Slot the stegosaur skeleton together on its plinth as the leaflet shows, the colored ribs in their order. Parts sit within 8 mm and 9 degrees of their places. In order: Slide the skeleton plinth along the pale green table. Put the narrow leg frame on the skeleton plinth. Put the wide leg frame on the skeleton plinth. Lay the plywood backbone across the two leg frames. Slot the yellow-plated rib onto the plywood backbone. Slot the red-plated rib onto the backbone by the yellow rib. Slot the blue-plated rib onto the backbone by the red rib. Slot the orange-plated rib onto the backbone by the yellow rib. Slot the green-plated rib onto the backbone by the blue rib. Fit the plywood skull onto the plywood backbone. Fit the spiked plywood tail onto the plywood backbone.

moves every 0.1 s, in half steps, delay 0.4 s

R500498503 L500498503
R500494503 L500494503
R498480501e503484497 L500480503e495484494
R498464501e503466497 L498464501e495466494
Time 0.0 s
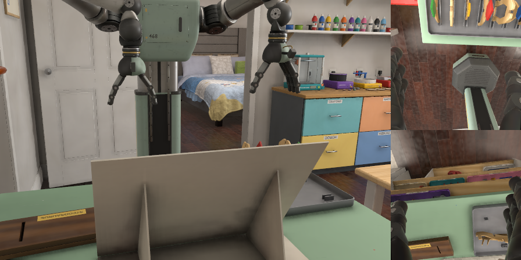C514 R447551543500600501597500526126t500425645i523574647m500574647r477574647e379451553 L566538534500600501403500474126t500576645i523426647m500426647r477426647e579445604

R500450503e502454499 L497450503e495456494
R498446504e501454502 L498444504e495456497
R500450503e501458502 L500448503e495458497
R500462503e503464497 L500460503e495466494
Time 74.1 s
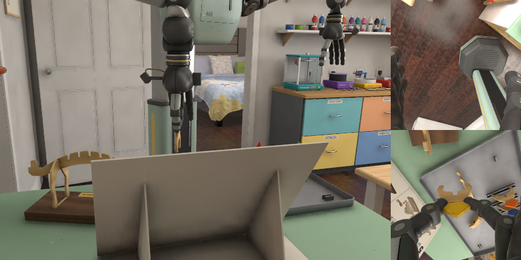C514 R487553462500600501510499600018t500481644i523587641m500517646r477587641e423458479 L634519597499600500431500427126t500576645i523426647m500426647r477426647e628432668

R408508486
R417510488e467490538
R440510490e481482524
R461512496
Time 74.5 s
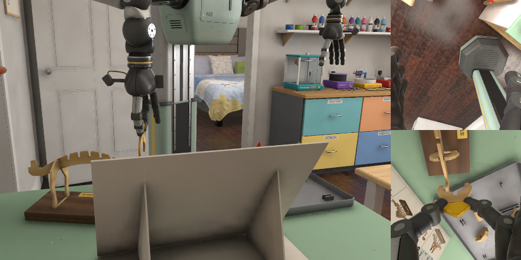C514 R465554457500600501510499600018t500481644i523587641m500517646r477587641e407461491 L634519597499600500431500427126t500576645i523426647m500426647r477426647e628432668

R482516497
R494518499
R498510504
R500502503
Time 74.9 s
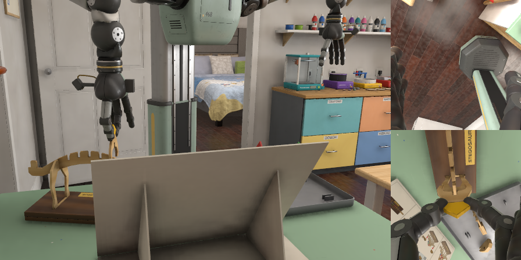C514 R449557454500600501510499600018t500481644i523587641m500517646r477587641e400459500 L634519597499600500431500427126t500576645i523426647m500426647r477426647e628432668

hold
R500498503
hold
hold
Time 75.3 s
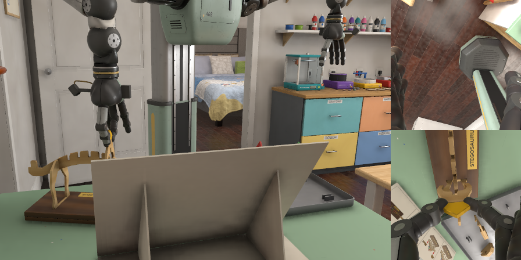C514 R448560454500600501510499600018t500481644i523587641m500517646r477587641e400459500 L634519597499600500431500427126t500576645i523426647m500426647r477426647e628432668

R501498504
R504498505
hold
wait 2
R500502500504498499500
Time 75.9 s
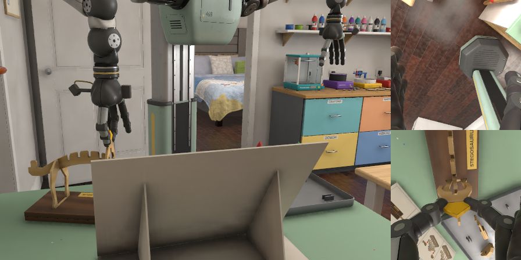C514 R448560454500600501510499600018t500481644i523587641m500517646r477587641e400459500 L634519597499600500431500427126t500576645i523426647m500426647r477426647e628432668

R502506499510498499500
R500512500
R500518500503500500500
R500520503
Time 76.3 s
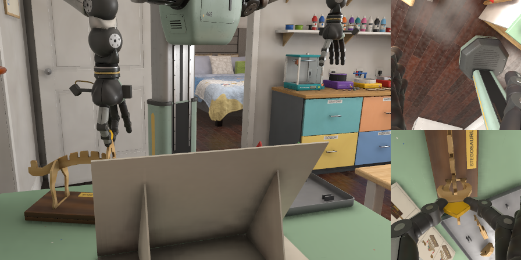C514 R448560454500600501510499600018t500481644i523587641m500517646r477587641e400459500 L634519597499600500431500427126t500576645i523426647m500426647r477426647e628432668

R498518504
R500518503
R500518503
R501518502
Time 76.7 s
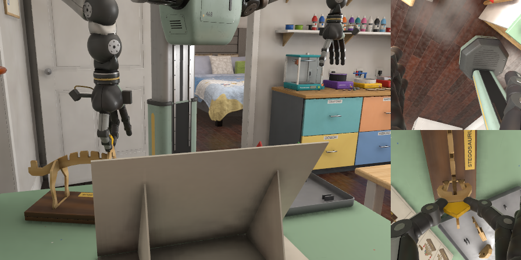C514 R448564453500600506509494599018t500481644i523587641m500517646r477587641e402459497 L634519597499600500431500427126t500576645i523426647m500426647r477426647e628432668

R500516503
R500508503
hold
hold
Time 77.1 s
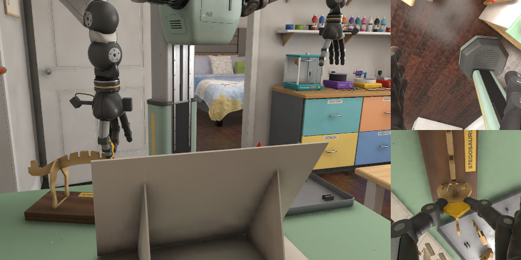C514 R448568454500600506509494599018t500481644i523587641m500517646r477587641e403459495 L634519597499600500431500427126t500576645i523426647m500426647r477426647e628432668

hold
Rt500511497m500482493
Rt500504499m500494498
R498498501t500499500m500501500
hold
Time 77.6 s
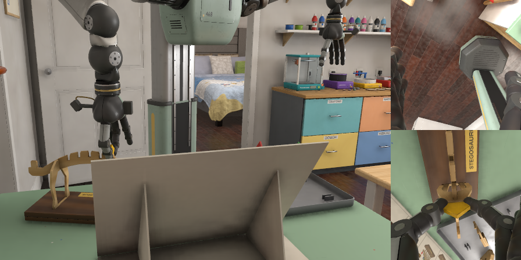C514 R449570454500600506509494599018t500481644i523587641m500517646r477587641e404459495 L634519598499600500431500427126t500576645i523426647m500426647r477426647e628432668

Rt500499500
Rt500499500m500500499
Rt500497500m500502500
R500494503t500492500i500505497m500507500r500505497
R500480503t500487500i500508494m500512500r500508494
